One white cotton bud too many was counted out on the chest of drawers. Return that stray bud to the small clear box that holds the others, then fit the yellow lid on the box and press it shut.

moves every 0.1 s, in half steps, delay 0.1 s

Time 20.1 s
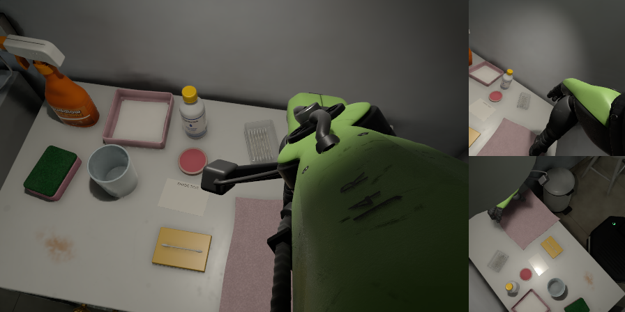C563 R517599302500600500518500598096t515488623i521606624m504606625r487607622e500499229

hold
Rm500498500
Ri498500500m500481499r500489501
Ri496500500m500456485r500458494
Ri495500500m502446462r502437467
Rm502460457r503451448
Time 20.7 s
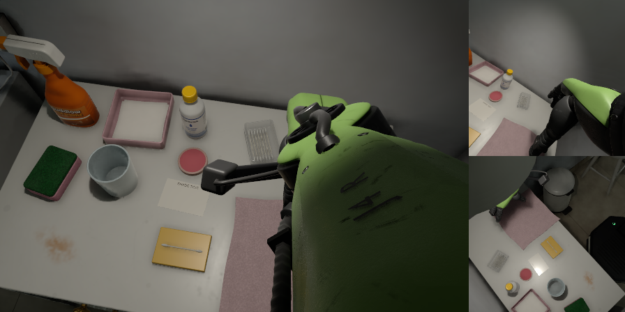C563 R517599302500600500518500598085t515488623i518605624m504571616r487575620e500499229

Ri498500500m502484470r502480458
Rr501497480
Rm500499494r500499493
Rt500501500i500499500m500500496r500500495
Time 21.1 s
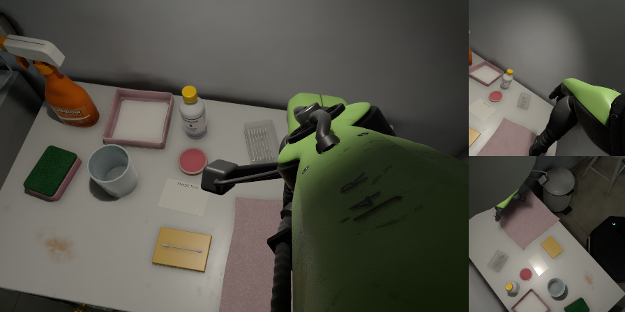C563 R517599302500600500518500598072t515488623i515605624m506544578r490540570e500499229

R490498500506498492500t500509501i500491501m500500497
R473494496515498481500t500514501i500488501
R461490491518498476500t500514499i500485495
R456488490517500473500t500512493i500486489
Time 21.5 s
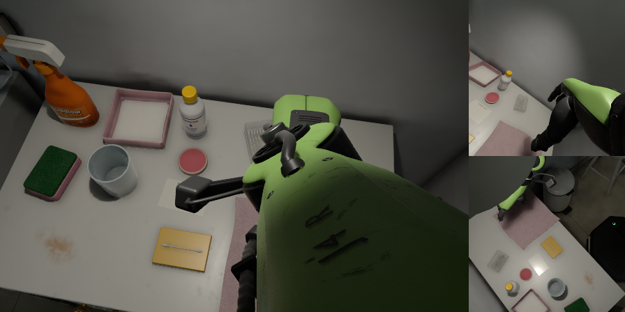C563 R514599301509599507516491598055t515499624i515594625m506544575r490540566e500498227

R454488490514502470500t500513485i500487483
R451488490513502469500t501510485i501489488
R439484489512502473500t501511489i501490494
R425482484512500479500t501511495i501490499
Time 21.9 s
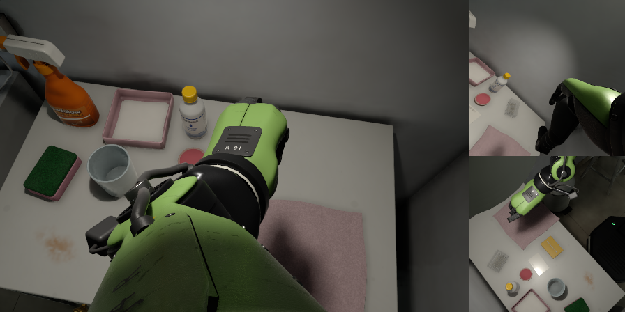C563 R504596299531593518513477596030t516515609i516576608m506544575r490540566e499495228

R419480485508498494500t501510498i502488500
R421482486504496514500t501509500i501495500
R432484488498496527500t501506500i501495500
R446488489493496533500t500504500i500497500
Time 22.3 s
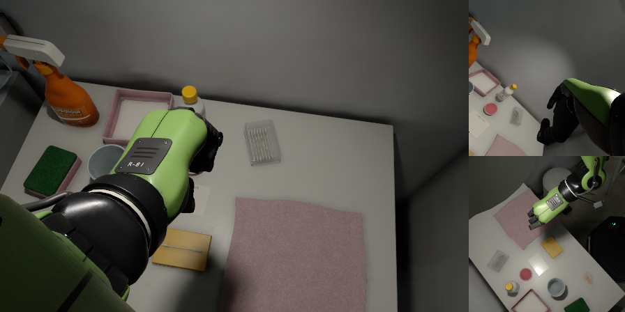C563 R486592296529593523512472595012t517527607i518565608m506544574r490540566e491489235

R455490491490494534500t499497499i500497499
R460490492490494534500t500504497i501490496m500500497r500500498
R461490494489496532500t500502500i500499500m501500500r501500500
R464490494489496532500m500500501r500500501
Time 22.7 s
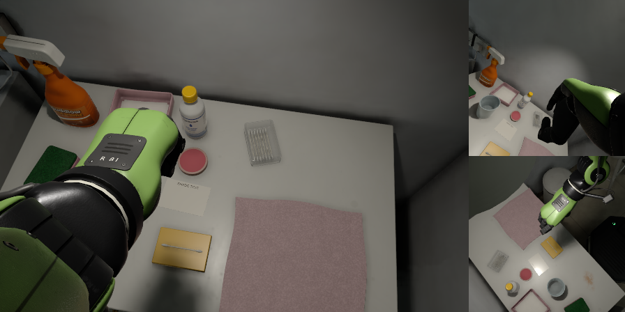C563 R476590294504598517515482597005t517530605i519558606m506544573r490540565e492485230

R475492495491498524500t501501500i500501500m500500501r500500501
R490498497t500501501i499502501
R497500500i500501501
hold
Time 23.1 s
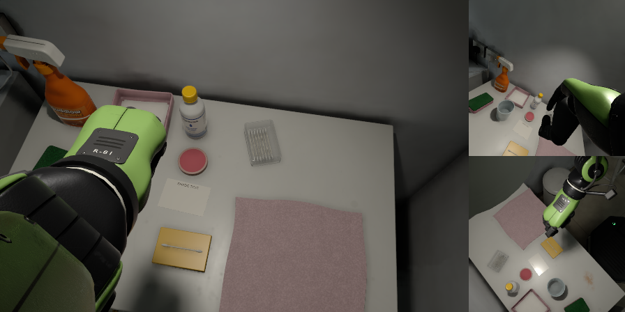C563 R471589293491599512515490598005t518532606i518561607m506544574r490540566e492483228

Rm500500501
R500502500
R500508500e501510498
R500516500e503518497
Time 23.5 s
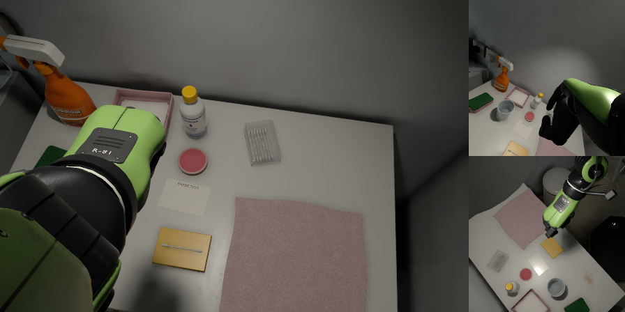C563 R471589293491599512515490598005t517532607i518561608m506544575r490540566e492483228

R500526500e501526498
R500534500e500534500
R499542502e499540502
R499546502e496542505
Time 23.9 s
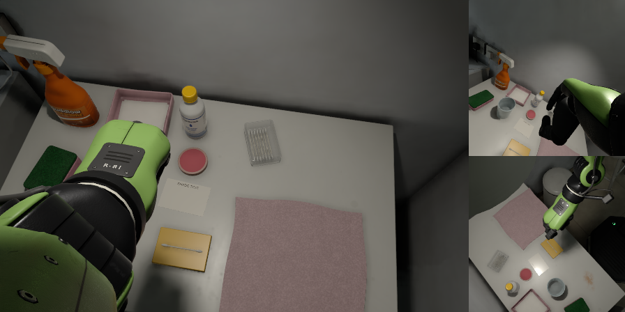C563 R471596293491599512515490598005t517532607i518561608m506544575r490540566e493489227

R499554502e495544509
R500554500e495546509
R499550502e499544504
R499546502e500544500
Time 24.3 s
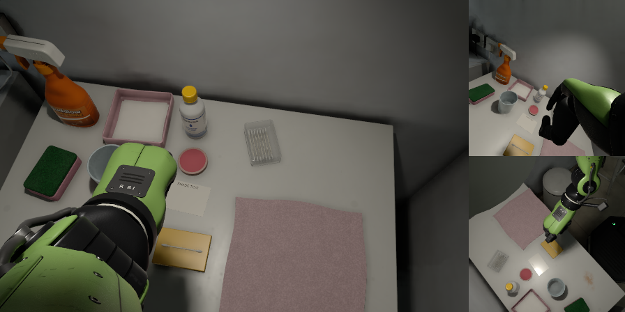C563 R471607293492599511516491598005t517532607i518561608m506544575r490540566e492499229

R499546502e499544502
R499546502e500544500
R499546502e500544500
R499546502e500544500
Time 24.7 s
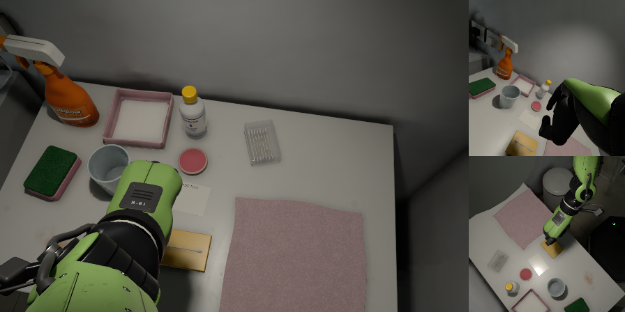C563 R471617293492599511516491598005t517532607i518561608m506544575r490540566e492509229

R499546502e499544502
R499546502e499544502
R499546502e500544500
R499546502e500544500
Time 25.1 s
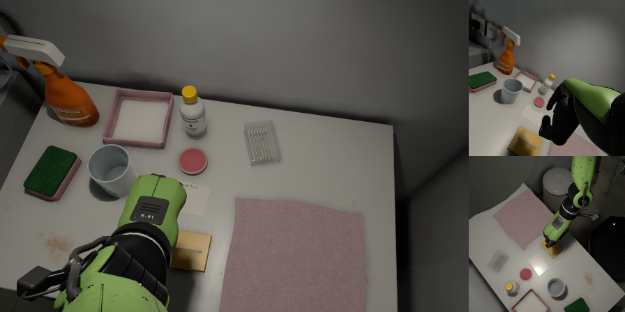C563 R471627293492599511516491598005t517532607i518561608m506544575r490540566e492519229

R499546502e500544500
R499546502e500544500
R499544502e500544500
R499546502e500544500
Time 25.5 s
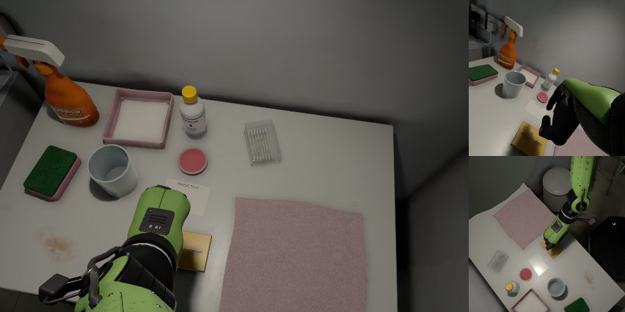C563 R471637293492599511516490598005t517532607i518561608m506544575r490540566e492529229

R497548500e499544502
R499548502e499544502
R499548502e500544500
R499546502e500544500
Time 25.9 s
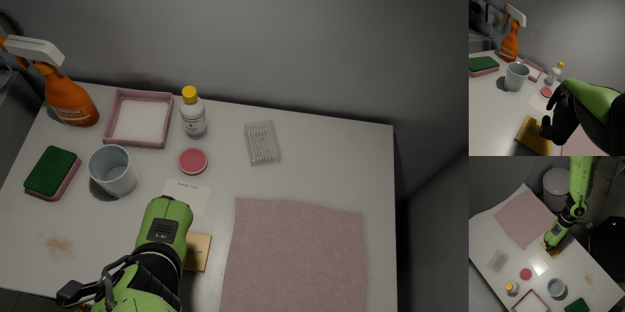C563 R471647293492599511516491598005t517532607i518561608m506544575r490540566e492539229

R499546502e501544498
R499544502e501544498
R499540502e502542494
R499532502e506540489
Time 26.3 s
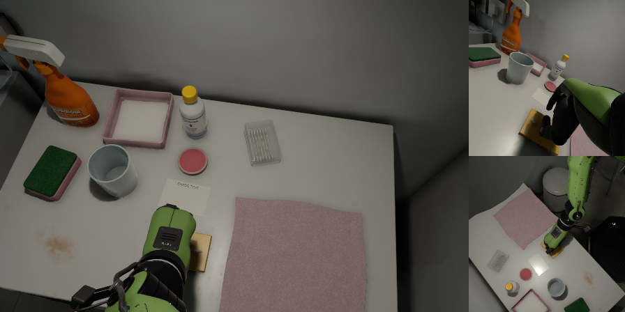C563 R471657293492599511516490598005t517532607i518561608m506544575r490540566e492549229

R500524500e504530493
R498514499e503516497
R498506499
hold
